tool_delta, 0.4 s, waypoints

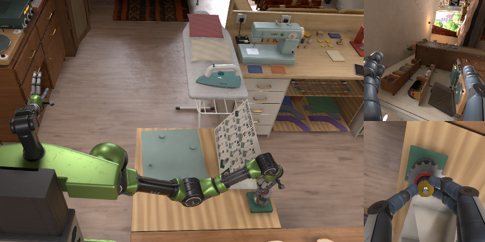R 493 1305 860, 0 100 0, -91 0 -42, 18, tips 0 -18 145, 12 15 146, -12 18 147. L -627 1082 1281, 3 -32 95, 1 95 32, 126, tips 0 75 145, 12 -74 147, -12 -74 147. Base. Camera 2203, 5 71 70, 100 -7 0

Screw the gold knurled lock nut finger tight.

R497500499500500437510t500495500i500506500m500505500 L500500500500500500500 B500500500
